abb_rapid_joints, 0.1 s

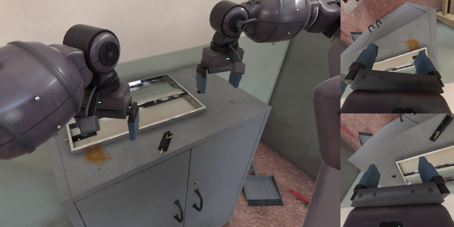R joints 107 98 -66 129 -72 91 -90, 536 -298 166, 1 -1 -100, 53 85 0, 94. L joints 111 46 -61 104 96 -102 25, 621 14 160, 0 0 -100, 84 54 0, 94. Torso joints 135. Camera 306 199 460, 50 -62 -60, -77 -63 1
T_ROB_R: MoveAbsJ [107.0,97.6,-65.6,129.1,-72.1,91.1,-89.8], vmax, fine, tool0;
T_ROB_R: g_MoveTo 94.0;
T_ROB_L: MoveAbsJ [111.4,46.3,-61.1,103.6,96.4,-101.6,25.4], vmax, fine, tool0;
T_ROB_L: g_MoveTo 94.0;
Set_torso [135.0];

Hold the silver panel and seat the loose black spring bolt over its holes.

T_ROB_R: MoveAbsJ [108.6,87.7,-70.2,126.0,-76.1,88.9,-73.4], vmax, fine, tool0;
T_ROB_R: g_MoveTo 58.0;
T_ROB_L: MoveAbsJ [110.2,43.1,-62.8,93.7,91.5,-100.2,-2.0], vmax, fine, tool0;
T_ROB_L: g_MoveTo 58.0;
